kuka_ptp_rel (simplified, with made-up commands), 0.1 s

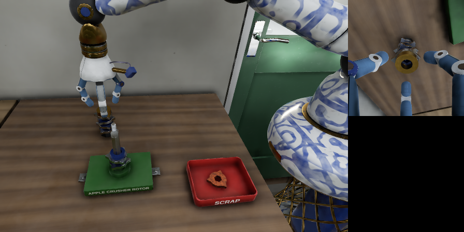R joints 28 64 35 52 -33 72 -39, 666 -150 111, 1 0 -100, 78 63 0, 62, tips 0 -39 147, 34 20 147, -33 20 147. Torso joints 569. Base. Camera 562 390 478, -15 -78 -61, -99 14 6

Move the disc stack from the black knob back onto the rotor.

PTP_REL {A1 -0.11, A2 1.01, A3 -0.46, A4 0.43, A5 -0.22, A6 -1.44, A7 0.22}
GRIP(62.1)
